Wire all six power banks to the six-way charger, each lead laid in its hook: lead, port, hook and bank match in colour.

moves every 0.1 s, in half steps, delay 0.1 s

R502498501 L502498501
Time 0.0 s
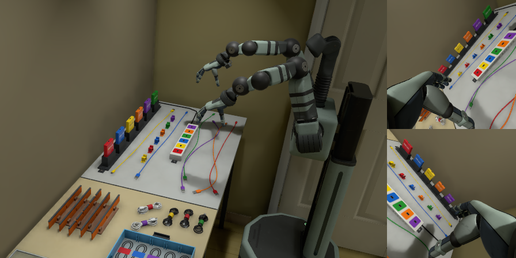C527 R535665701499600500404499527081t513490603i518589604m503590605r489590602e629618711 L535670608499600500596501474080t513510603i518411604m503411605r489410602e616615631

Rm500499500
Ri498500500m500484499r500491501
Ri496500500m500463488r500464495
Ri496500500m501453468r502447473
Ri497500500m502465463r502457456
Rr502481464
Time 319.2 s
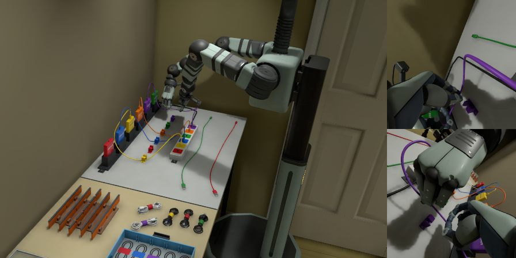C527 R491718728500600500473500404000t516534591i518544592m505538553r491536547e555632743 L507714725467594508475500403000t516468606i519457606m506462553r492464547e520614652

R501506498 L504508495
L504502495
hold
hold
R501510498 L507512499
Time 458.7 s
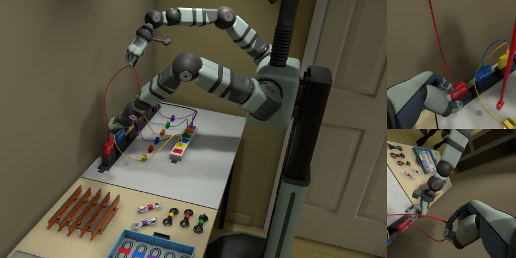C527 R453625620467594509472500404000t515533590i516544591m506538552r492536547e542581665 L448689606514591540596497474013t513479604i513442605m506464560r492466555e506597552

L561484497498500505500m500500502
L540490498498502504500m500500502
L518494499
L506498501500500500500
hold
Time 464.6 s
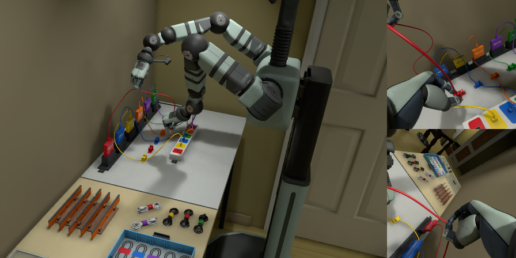C527 R460655631485599504472500404000t515533590i516544591m506538552r492536547e538589676 L496695637504590542599503486000t513469605i514454606m505462554r492465549e512590584

R512554523498500490500 L524542500
R513556521496500489500 L515548491499504502500
R513556519496500489500 L509550489499506502500
R513552519498500490500 L505550489498506499500
R511538516499500493500 L504540491498504499500
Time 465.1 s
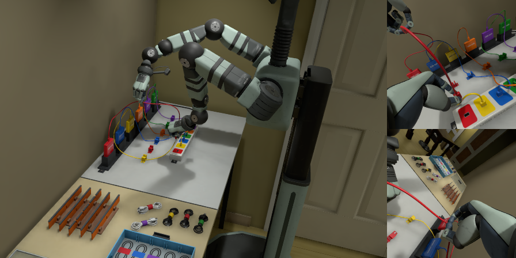C527 R463671638496600501473500404000t515533590i516544591m506538552r492536547e534598680 L502706637505591541598503481000t513469605i514454606m505462554r492465549e509601590

R507518510 L504520495
R505506502 L505508498
R504500500500500500500
hold
hold
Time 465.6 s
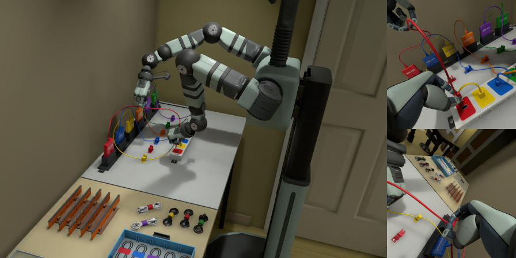C527 R464677640500600500472500404000t515533590i516544591m506538552r492536547e533601682 L502713636506591540598503479000t513469605i514454606m505462554r492465549e508606591

hold
hold
R502498496 L501498498
R500500496
R502500496
hold
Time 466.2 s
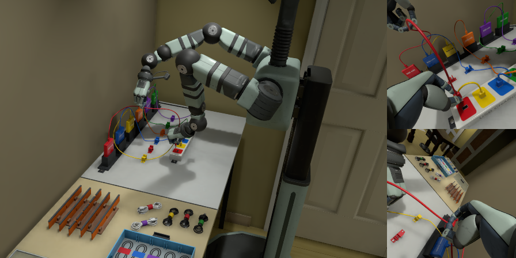C527 R464677640500600500472500404000t515533590i516544591m506538552r492536547e533602681 L502712636506591540598503479000t513469605i514454606m505462554r492465549e508606590

hold
L510504498502500501500
L518510495504500500500
L517512497
L510510498501500498500
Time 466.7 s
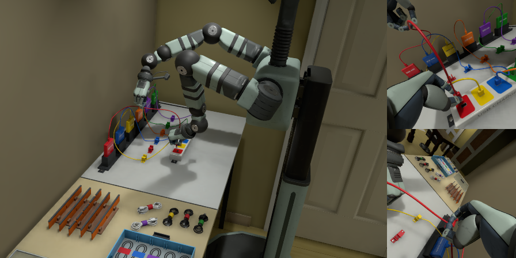C527 R464677640500600500472500404000t515533590i516544591m506538552r492536547e533602681 L503714635506591541598503479000t513469605i514454606m505462554r492465549e507607590

L504508500
L503508499
L503508499
L503506499
L503504499
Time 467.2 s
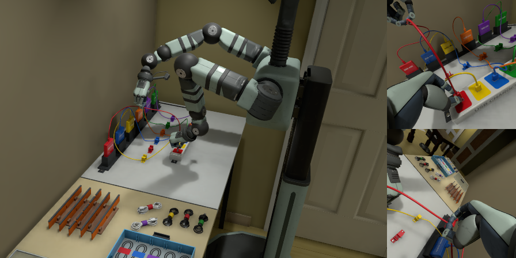C527 R464677640500600500472500404000t515533590i516544591m506538552r492536547e533602681 L505716635507591542598502479000t513469605i514454606m505462554r492465549e507610591

hold
hold
hold
hold
L502500501t502486495i503515494
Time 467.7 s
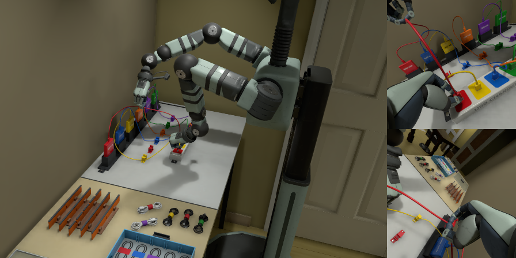C527 R464677640500600500472500404000t515533590i516544591m506538552r492536547e533602681 L505717635507591542598503479000t513469605i514454606m505462554r492465549e507611591

L502502501t503477490i505524488
L504504502t504472486i505527484r500499499
L504506502500502500500m500500499
L504508500500506500500r500499499
L504512500500508500500
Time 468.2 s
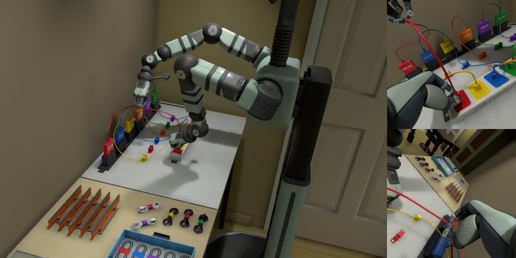C527 R464677640500600500472500404000t515533590i516544591m506538552r492536547e533602681 L505718635507591542598503479000t513468604i514455605m505462554r492464548e507611591

L504514500500508500500m500500499r500500499
L504516500500506500500
L504518500498506499500
L504518500
L504516500498504499500
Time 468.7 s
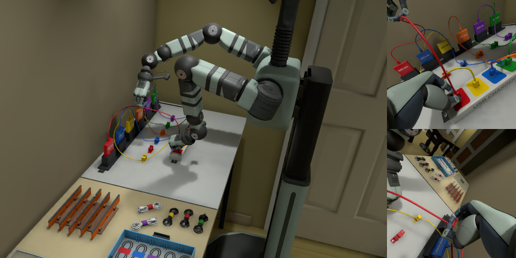C527 R464677639500600500472500404000t515533590i516544591m506538552r492536547e533602681 L504720635509590542596503473000t513468604i514455605m505462553r492464547e507612593

hold
L504508500499494497500
L504502500499486497500
L504500500498490499500
L504500500499494502500
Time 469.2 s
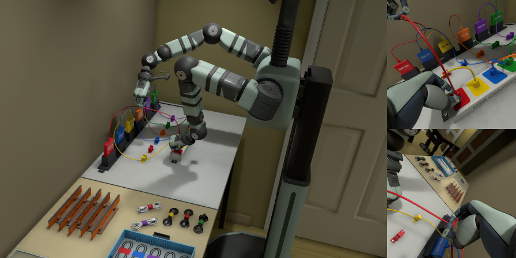C527 R464677640500600500472500404000t515533590i516544591m506538552r492536547e533602681 L504720635508590542597503477000t513468604i514455605m505462553r492464547e506613592

hold
hold
hold
hold
L503500499t502486495i503514494
L503498497t500499500i500501500
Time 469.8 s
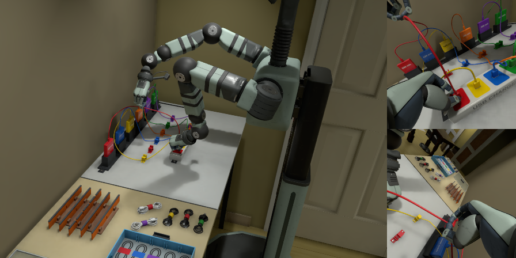C527 R464677640500600500472500404000t515533590i516544591m506538552r492536547e533602681 L505720635506590542598503479000t512468604i514455605m505462553r492464547e506614592

Lt500501500i499500500
Li496500499
L502492496t499501499i498500499
L501486492
L498476484t500505500i500496499m500500501
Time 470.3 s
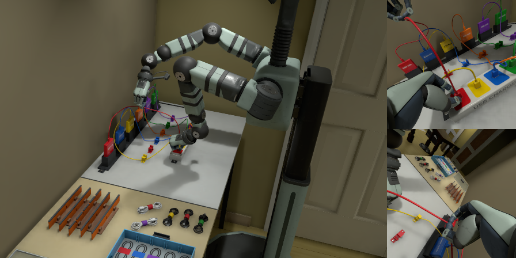C527 R464677640500600500472500404000t515533590i516544591m506538552r492536547e533602681 L505719635506591542598503479000t513470604i513451606m505462553r492464547e506613591

L496466479500502500500t500508500i499492499m500500502r500501504
L494460480497510503500t500508501i499490500m500501506
L495456482494518508500i499494500m500501504r500500505
L493452486492524512500m500501506r500501505
L492450488490528513500m500500505
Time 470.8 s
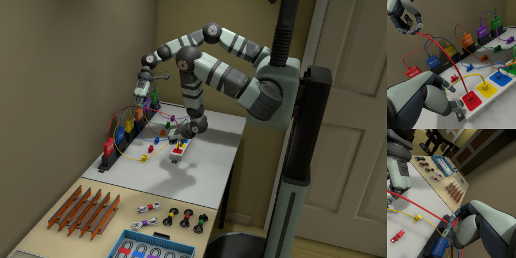C527 R464677640500600500472500404000t515533590i516544591m506538552r492536547e533602681 L503709629506592538595506470013t512478605i512442605m505463558r492465552e508602587

L490448489489530515500r500501503
L490448489489530515500
L492450488489530515500
L492450488489532515500
L492450488491532516500
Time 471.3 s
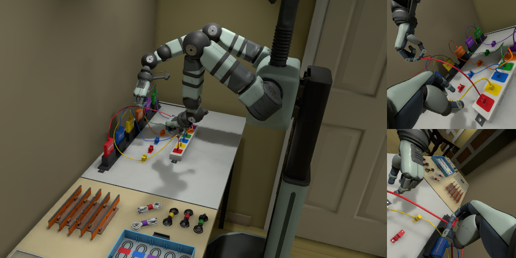C527 R464677640500600500472500404000t515533590i516544591m506538552r492536547e533602681 L500695626502596527581514444013t512479605i512442605m505463562r492466555e513587581

L492450490491532516500
L492450490489530515500
L489452491489530515500
L487456499489530515500
L485460504489530515500
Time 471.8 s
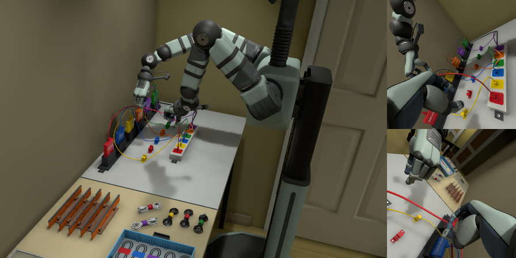C527 R464677640500600500472500404000t515533590i516544591m506538552r492536547e533602681 L496682623494598518559517421013t512479605i512442605m505463562r492466555e520575572

L480464511489530515500
L477468518489532515500
L476474524489532515500
L474478530489530515500
L470480533489530515500
